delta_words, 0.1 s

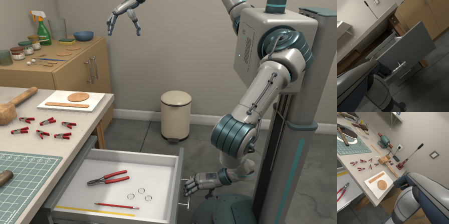R -176 234 1071, 0 100 0, -99 0 -11, 93, tips 15 -10 122, 21 103 119, 4 105 123, -13 105 119, -28 101 98. L 122 788 751, -28 96 4, 95 28 -12, 76, tips 15 -3 122, 21 -95 122, 4 -93 123, -13 -92 119, -28 -93 103. Camera 798, 1 49 87, 100 -1 0

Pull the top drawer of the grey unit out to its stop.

R right 0 L right 31 down 3 near 5 tipright 1 close 16t500500500i500512502m500500500r500499500l500501500
